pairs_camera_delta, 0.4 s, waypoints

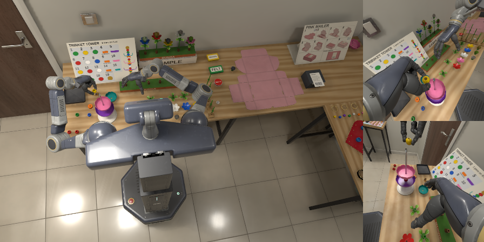R -293 -189 1648, -21 69 69, -94 -35 7, 96, tips 15 -16 121, 21 110 122, 4 110 123, -12 111 119, -28 108 100. L -490 -172 1533, 32 51 80, -34 85 -40, 10, tips 16 -28 125, 15 -61 126, 6 -44 68, -10 -41 60, -22 -41 54. Base. Camera 1685, 8 -40 -91

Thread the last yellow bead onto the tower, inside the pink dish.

R: position x=+0 y=+0 z=+0 thumb thumb_x=+0 thumb_y=+0 thumb_z=+0 index index_x=+0 index_y=+0 index_z=+0 middle middle_x=+0 middle_y=+0 middle_z=+0 ring ring_x=+0 ring_y=-1 ring_z=+0 little little_x=+0 little_y=+0 little_z=+0 | L: position x=+24 y=+7 z=+3 rotation rx=+0.0 ry=+0.0 rz=+0.1 grip=-10 thumb thumb_x=+0 thumb_y=-7 thumb_z=-2 index index_x=+1 index_y=+7 index_z=-3 middle middle_x=+0 middle_y=+0 middle_z=+0 ring ring_x=+0 ring_y=+0 ring_z=+0 little little_x=+0 little_y=+0 little_z=+0 | base forward=+0 left=+0 turn_left=+0.0
